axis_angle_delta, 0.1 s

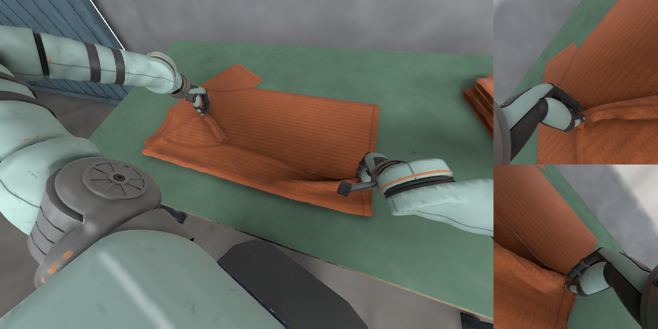R 449 -4 27, 0 0 -100, 95 31 1, 5, tips 13 30 105, 17 48 105, 4 48 105. L 412 499 26, -16 -4 -99, -96 -22 16, 1, tips 13 -35 103, 18 -49 105, 3 -48 105. Base. Head 38 50. Camera 165 49 467, 32 39 -86, 60 -79 -14

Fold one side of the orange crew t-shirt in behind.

right position: -0.1 0.0 -0.5; gripper: 0.5; thumb: 0.0 0.1 0.0; index: 0.0 0.0 0.0; middle: 0.0 0.0 0.0
left position: 0.1 0.1 0.0; rotation: 0.66 -0.75 0.01 0.4; gripper: 1.8; thumb: -0.1 1.2 0.2; index: 0.0 -0.5 0.0; middle: 0.1 -0.6 0.1
base: 0.0 0.0 0.0
